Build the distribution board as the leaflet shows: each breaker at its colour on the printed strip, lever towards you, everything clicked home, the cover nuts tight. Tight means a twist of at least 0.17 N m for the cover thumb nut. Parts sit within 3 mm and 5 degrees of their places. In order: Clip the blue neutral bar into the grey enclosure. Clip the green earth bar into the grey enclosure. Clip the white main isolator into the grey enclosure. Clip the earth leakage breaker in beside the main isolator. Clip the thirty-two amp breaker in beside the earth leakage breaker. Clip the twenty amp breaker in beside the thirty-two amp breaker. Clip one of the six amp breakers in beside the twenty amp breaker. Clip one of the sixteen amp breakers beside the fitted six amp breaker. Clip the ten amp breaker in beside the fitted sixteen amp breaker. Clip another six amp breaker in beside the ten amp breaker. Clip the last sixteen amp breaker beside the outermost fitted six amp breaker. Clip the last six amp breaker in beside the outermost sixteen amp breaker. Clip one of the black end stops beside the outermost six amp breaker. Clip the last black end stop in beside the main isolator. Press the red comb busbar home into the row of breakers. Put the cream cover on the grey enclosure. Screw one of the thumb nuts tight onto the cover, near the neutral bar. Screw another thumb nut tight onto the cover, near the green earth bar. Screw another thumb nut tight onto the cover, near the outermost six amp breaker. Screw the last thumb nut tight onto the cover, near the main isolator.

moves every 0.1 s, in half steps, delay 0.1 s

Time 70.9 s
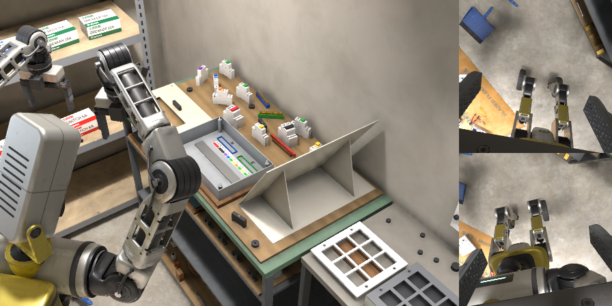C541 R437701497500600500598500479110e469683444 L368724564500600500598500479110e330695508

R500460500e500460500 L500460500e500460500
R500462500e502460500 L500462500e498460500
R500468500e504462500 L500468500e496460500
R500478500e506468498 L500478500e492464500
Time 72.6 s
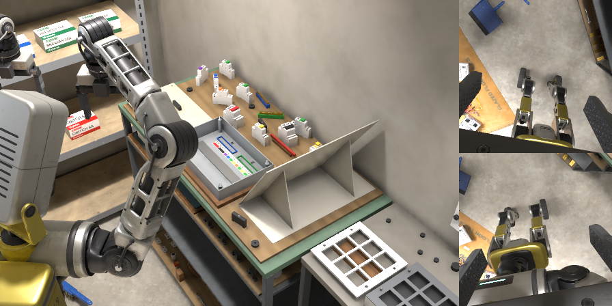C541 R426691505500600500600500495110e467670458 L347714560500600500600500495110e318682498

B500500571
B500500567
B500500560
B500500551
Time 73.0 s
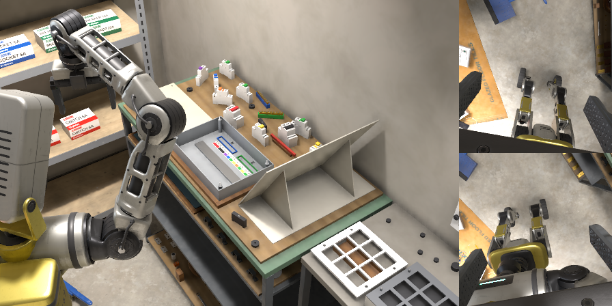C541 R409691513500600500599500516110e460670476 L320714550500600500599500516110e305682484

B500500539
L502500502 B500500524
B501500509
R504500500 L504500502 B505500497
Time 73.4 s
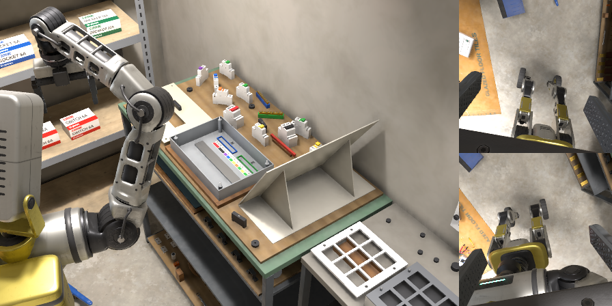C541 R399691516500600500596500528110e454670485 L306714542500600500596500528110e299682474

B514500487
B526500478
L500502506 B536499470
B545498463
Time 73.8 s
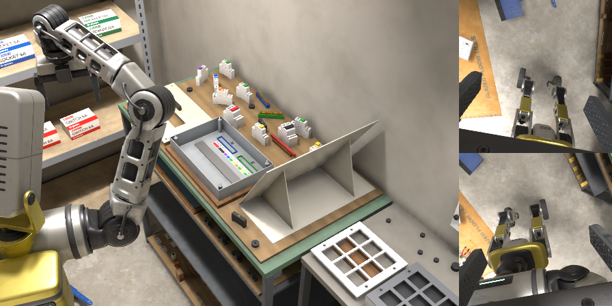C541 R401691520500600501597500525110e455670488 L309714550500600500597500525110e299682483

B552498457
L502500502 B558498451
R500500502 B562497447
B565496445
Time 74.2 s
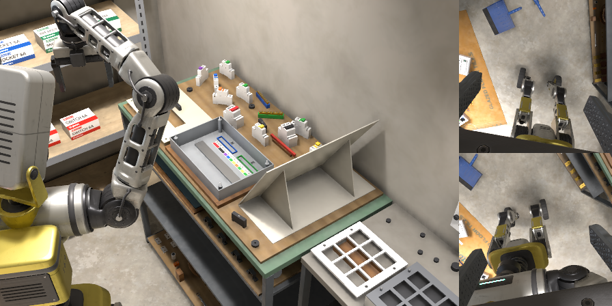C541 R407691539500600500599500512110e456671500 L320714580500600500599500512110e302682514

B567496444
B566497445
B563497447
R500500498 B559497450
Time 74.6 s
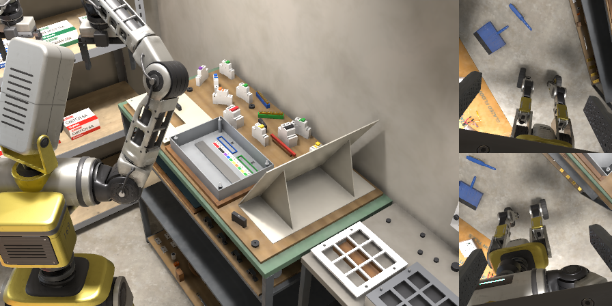C541 R419691562500600500600500495110e461671514 L340714617500600500600500495110e311682555

B554498454
B547498460
B538499468
B529499476
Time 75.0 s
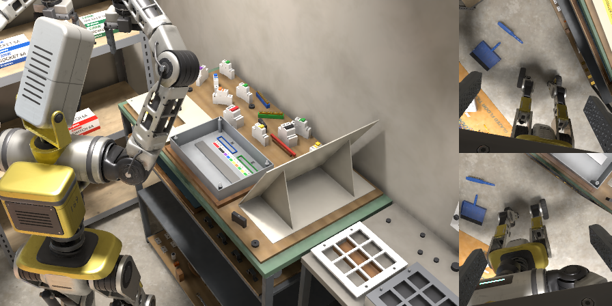C541 R432691579500600500598500481110e466671526 L361714645500600500598500481110e324682587

R498498496 B519500484
L498498496 B509500492
hold
L496498496
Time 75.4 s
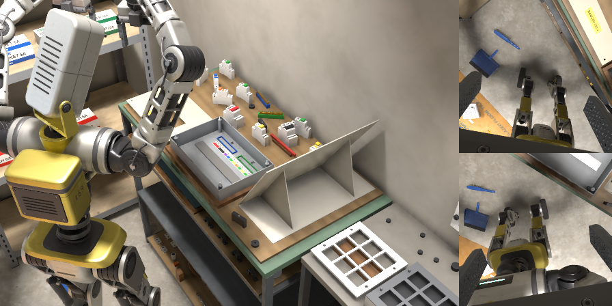C541 R437691585500600500597500476110e469671530 L371714655500600500597500476110e330682599

B501500499
B504500497
B505500496
B505500496
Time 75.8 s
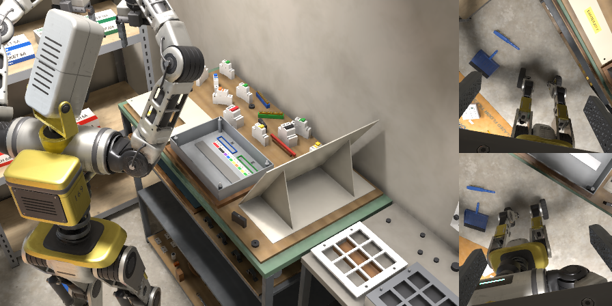C541 R437691585500600500597500475110e469671530 L370714654500600500597500475110e330682599

B506500496
B507500495
B507500494
B508500493
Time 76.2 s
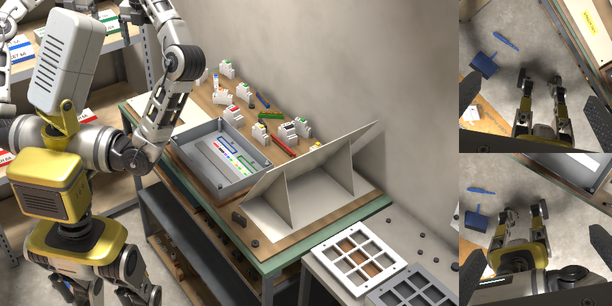C541 R439691586500600500597500474110e470671531 L373714657500600500597500474110e332682602

B508500493
B509500492
B509500492
B510500492
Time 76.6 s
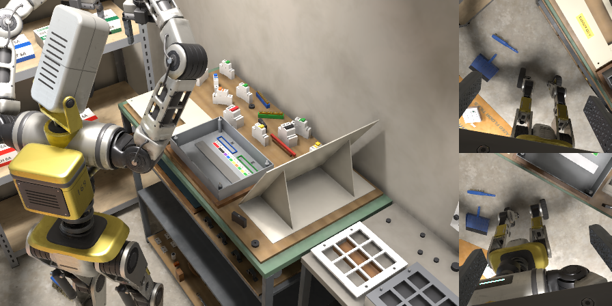C541 R441691589500600500596500472110e471671533 L377714661500600500596500472110e334682607

B510500492
B511500491
B511500491
B511500491
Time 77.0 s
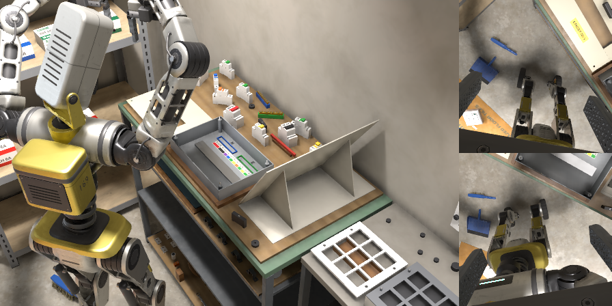C541 R444691591500600500595500470110e472671535 L381714665500600500595500470110e338682612

B510500491
B510500491
B510500491
B510499491
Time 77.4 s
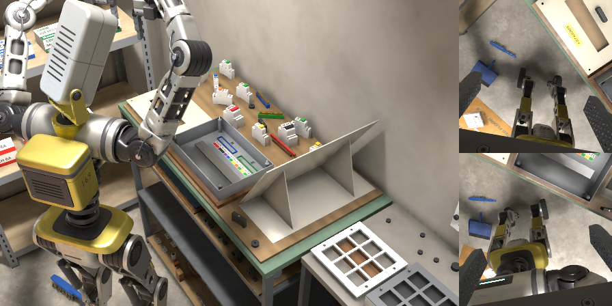C541 R447691594500600500594500467110e474671537 L387714669500600500594500467110e341682618

B510499492
R500500500 B510500492
B509500493
B508500493
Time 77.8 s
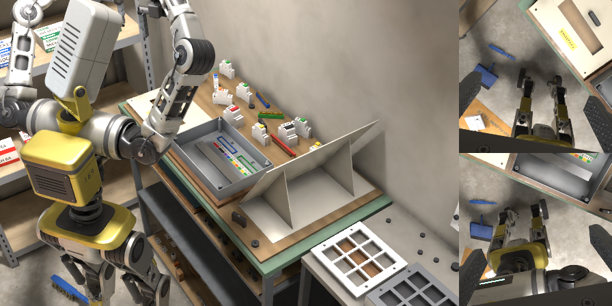C541 R450691596500600500593500464110e475671538 L392714673500600500593500464110e345682623

B508500493
B508500494
B507500495
B505500495
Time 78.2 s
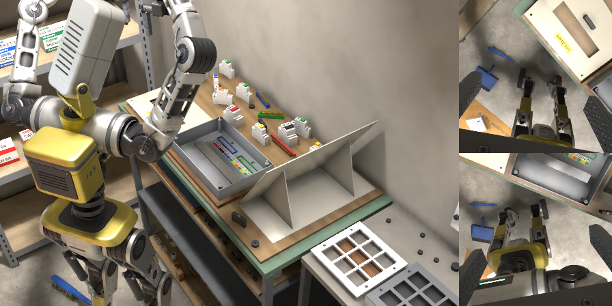C541 R452691599500600500593500463110e476670540 L396714676500600500593500463110e348682627

B504500496
B504500497
B504500497
hold
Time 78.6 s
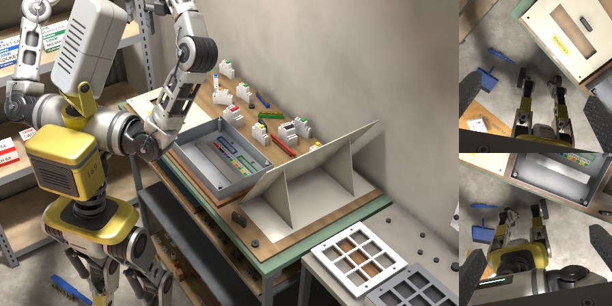C541 R454691600500600500592500461110e477670541 L398714678500600500592500461110e350682630

hold
hold
hold
hold
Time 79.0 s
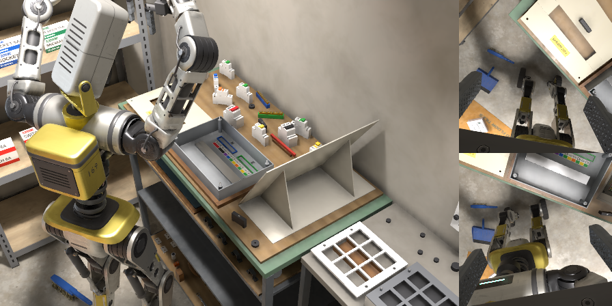C541 R454691600500600500592500461110e477670541 L399714679500600500592500461110e350682630

hold
hold
hold
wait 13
B500500494
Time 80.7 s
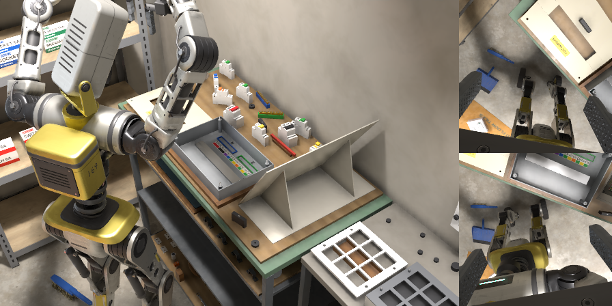C541 R454691600500600500592500461110e477670541 L399714679500600500592500461110e350682630

B500500481
L502500500 B500500464
R502500498 L504500498 B500500449
L504500498 B500500439
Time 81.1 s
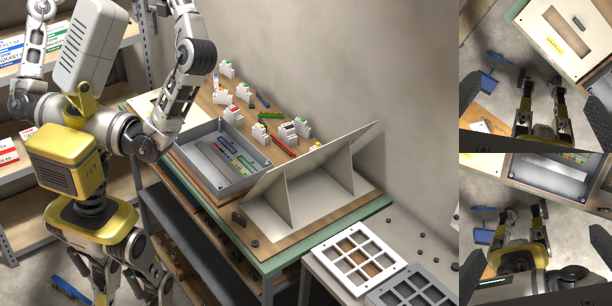C541 R457691596500600500590500456110e477670536 L406714678500600500590500456110e355682632

R502500498 B500500435
B500500436
L500500500 B500500442
B500500452
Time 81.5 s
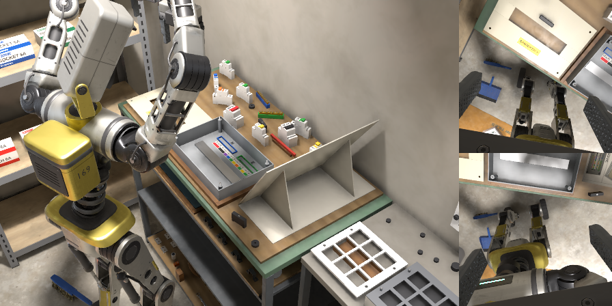C541 R465691582500600500580500440110e473671519 L431714672500600500580500440110e372682637

B500500466
L498500502 B500500483
R498500502 L496500502 B500500492
B500500487
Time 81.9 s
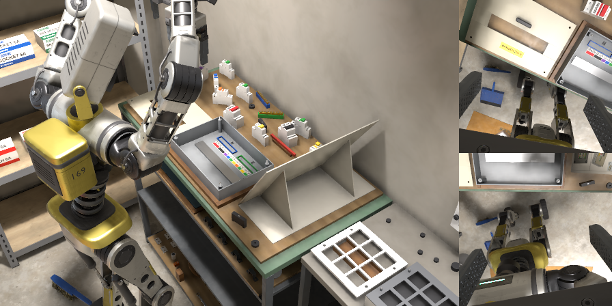C541 R468691573500600500573500431110e469671509 L444714666500600500573500431110e382682638

B501500474
B501500460
L504500498 B501500449
B502500439
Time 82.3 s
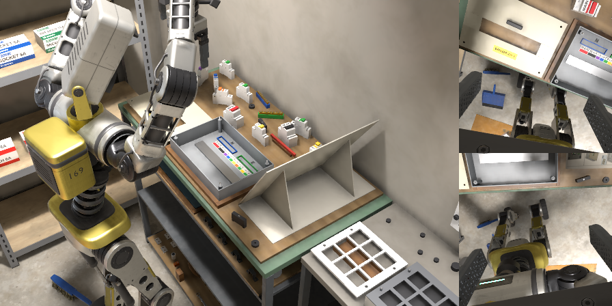C541 R470691567500600500567500426110e466671504 L453714662500600500567500426110e388682638

B502500432
L502500500 B502500428
R500500498 L502500498 B502500426
B502500425
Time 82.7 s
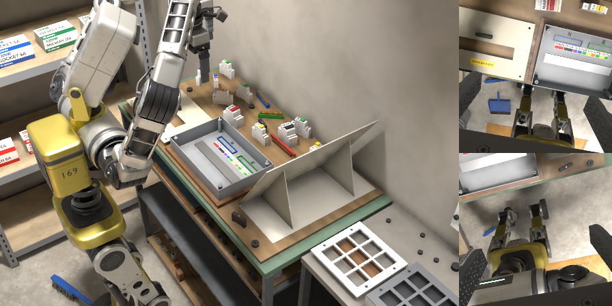C541 R473691551500600500551500414110e457671489 L475714647500600500551500414110e407682636

B502500427
B502500433
B501500440
B501499449
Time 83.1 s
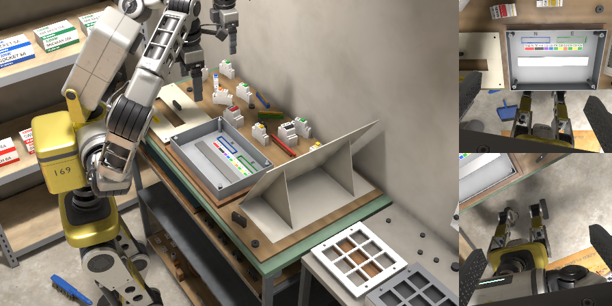C541 R472691532500600500531500405110e443671476 L495714625500600500531500405110e427682630

L498500502 B501499459
B501500471
R502500502 L500500504 B500501484
R500500504 L498500506
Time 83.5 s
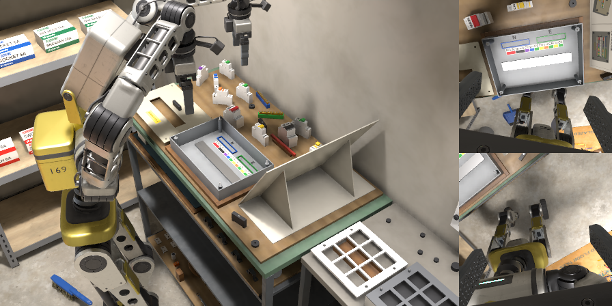C541 R470691521500600500519500402110e433671469 L505714611500600500518500402110e438682625

B500500499
B501499498
B500500496
B500500495
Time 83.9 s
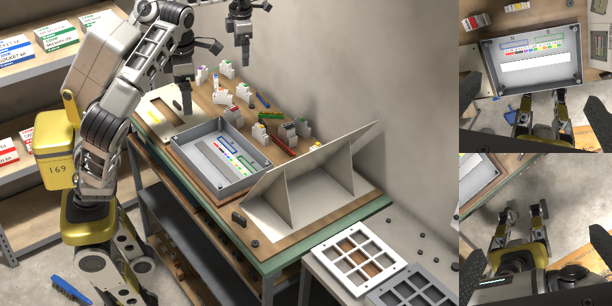C541 R469691521500600500517500402110e432671469 L505714610500600500517500402110e438682624

B500500494
B500500493
B500500492
B501500490
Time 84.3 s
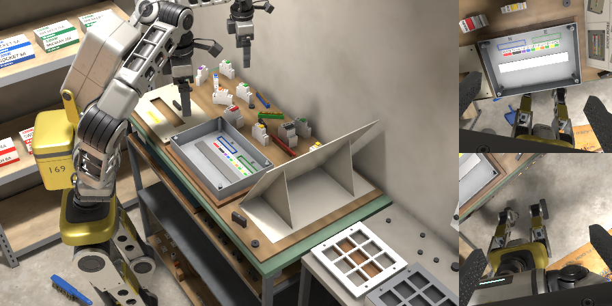C541 R469691519500600500516500401110e431671468 L506714608500600500516500401110e440682624

B501500489
B500500488
B500500488
B500500487
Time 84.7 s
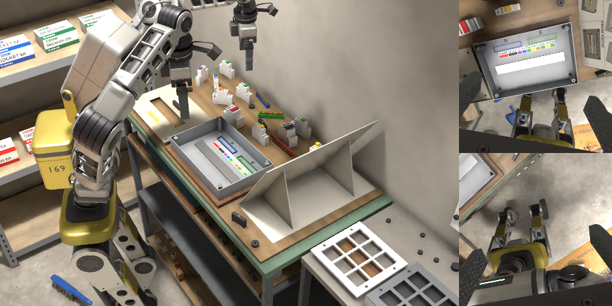C541 R468691517500600500512500401110e429671467 L509714604500600500512500401110e442682622

B500500486
B501500485
B501500484
B500500483
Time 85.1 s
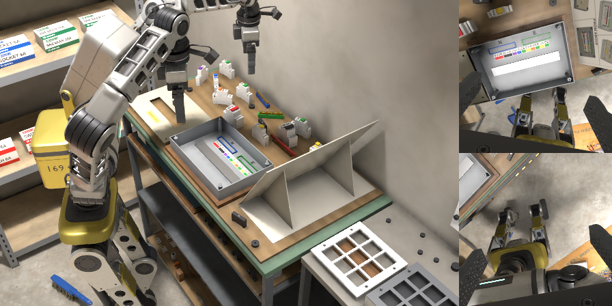C541 R467691513500600500508500400110e425671465 L511714599500600500508500400110e446682620

B500500483
B501500483
B501500483
B500500483
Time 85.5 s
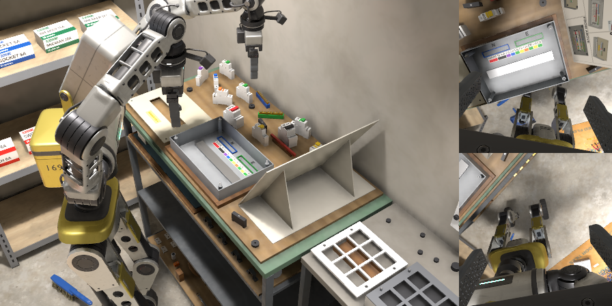C541 R465691509500600500503500400110e421671464 L513714593500600500503500400110e449682617

B500500482
B500500482
B501500482
B501500483
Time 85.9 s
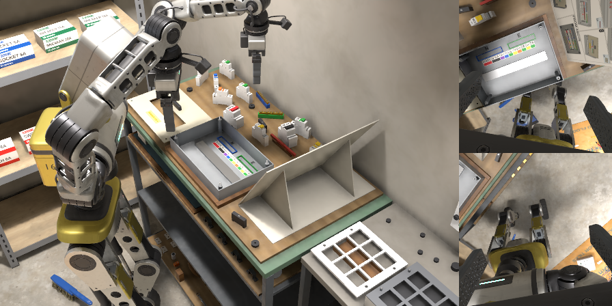C541 R463691505500600500497500400110e416671462 L516714586500600500497500400110e453682613

B500500483
B500500483
B500500484
B501500485
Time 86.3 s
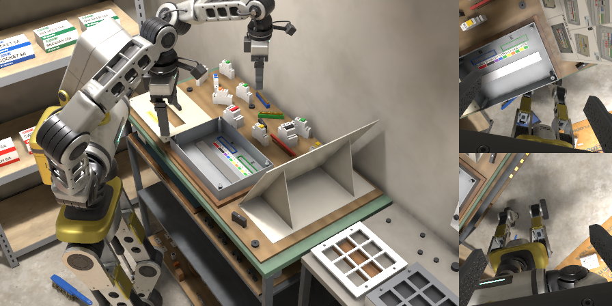C541 R461691501500600500492500400110e412671461 L518714579500600500492500400110e457682610

B501500485
B500500485
B500500486
B500500487
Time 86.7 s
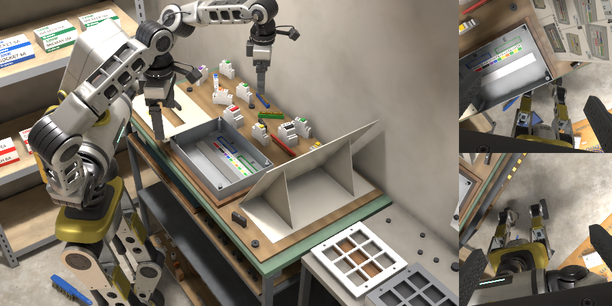C541 R459691498500600500488500401110e408671460 L520714573500600500488500401110e460682606

B501500488
B501500489
B500500490
B500500491
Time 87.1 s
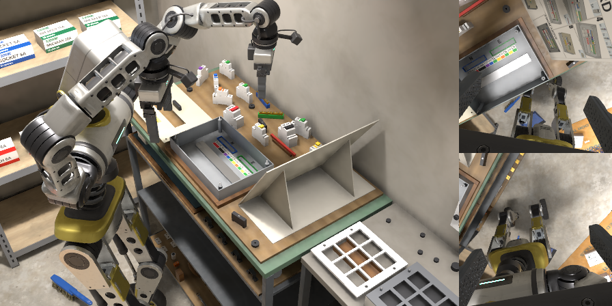C541 R457691496500600500484500401110e405671459 L521714568500600500484500401110e462682604

B500500493
B500500494
B500500495
B500500496
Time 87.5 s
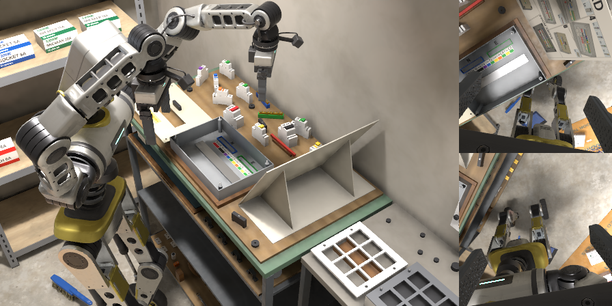C541 R456691494500600500482500402110e403671459 L521714565500600500482500402110e463682602

B500500497
hold
hold
hold
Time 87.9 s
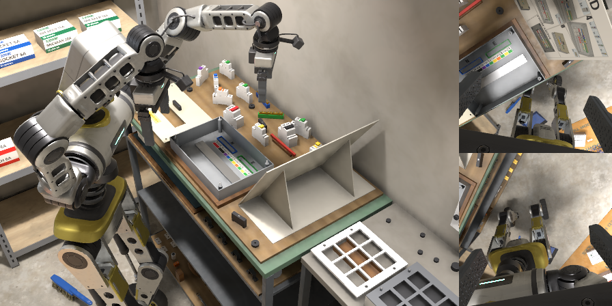C541 R455691493500600500481500402110e402671459 L521714564500600500481500402110e464682601

hold
L500504494496500500500
L500508486492498502500
L500514478486496504500
L498518468478494506500
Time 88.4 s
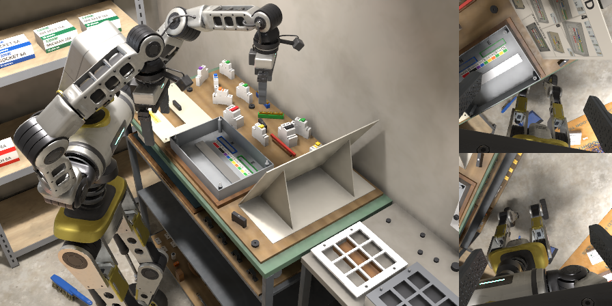C541 R455691493500600500481500402110e402671459 L521715562499600496482496402110e464682602

L496520458472490510500
L494522450466488512500
L489520440462484516500e510514526
L485512432456480520500e510514526
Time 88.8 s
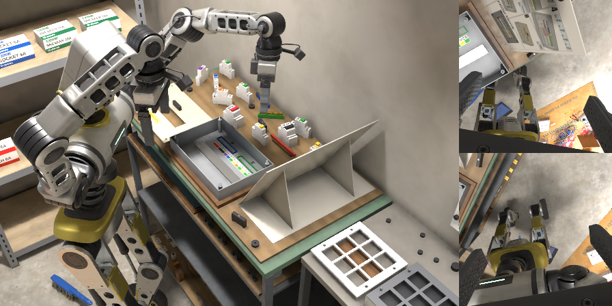C541 R455691493500600500481500402110e402671459 L520720552492596473491472404110e467685606

L481502428450476526500e512518532
L479490426446470534500
L479476428444466545500
L479462432442462555500
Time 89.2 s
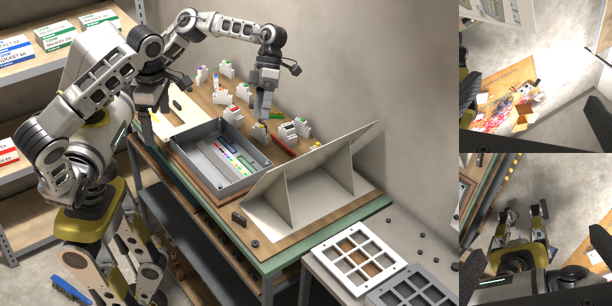C541 R455691493500600500481500402110e402671459 L516719536481576438519441422110e469689613

L485446442443460563500
L494432456443458573500
L506422472443456585500
L520420492445458597500
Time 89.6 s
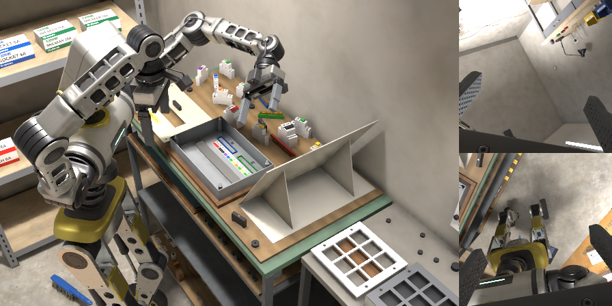C541 R455691493500600500481500402110e402671459 L513707524479531407571439464110e472697623

L532426512449460604500
L544438530451464612500
L554458546453468620500
L561484559455472626500
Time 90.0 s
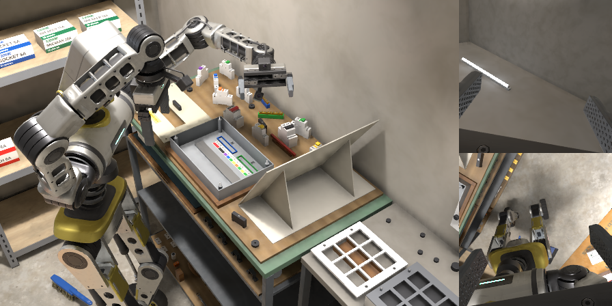C541 R455691493500600500481500402110e402671459 L521692528504484401600508502110e472707635

L559510567457476628500
L553538574461478630500
L545564580463478630500
L533586584465478626500
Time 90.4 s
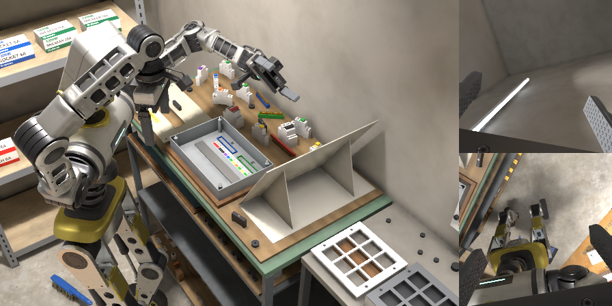C541 R455691493500600500481500402110e402671459 L533696543543478412547588501110e468717648

L521604588469476622500e456540552
L509614594471472618500e450530548
L495616604473466612500e444534549
L485618614477460604500e440532545
